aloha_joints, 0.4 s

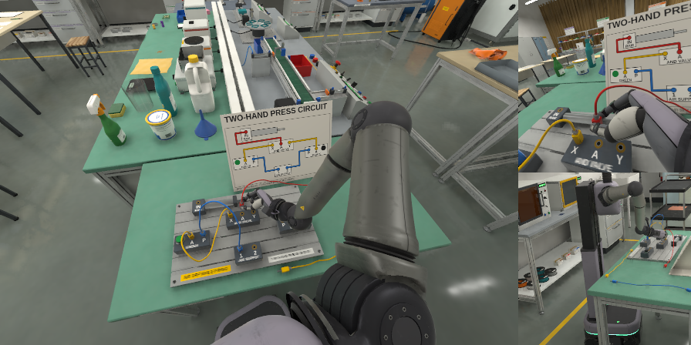R joints 118 41 1 129 133 -60 -138, 428 -127 95, 33 79 -52, 92 -38 0, 4, tips 14 27 104, 13 48 106, 5 38 52, -9 36 47. Torso joints 823. Base. Camera 118 -35 669, 56 -27 -79, -44 -90 0
[2.058, 0.717, 0.014, 2.257, 2.319, -1.042, -2.412, 0.05, 0.014, 0.027, 0.104, 0.013, 0.048, 0.106, 0.005, 0.038, 0.052, -0.009, 0.036, 0.047, 0.823, 0.000, 0.000, 0.000]

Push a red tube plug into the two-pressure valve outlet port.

[2.039, 0.710, 0.022, 2.258, 2.331, -1.065, -2.439, 0.00, 0.015, 0.037, 0.101, 0.015, 0.037, 0.102, 0.005, 0.038, 0.052, -0.009, 0.036, 0.047, 0.823, 0.000, 0.000, 0.000]
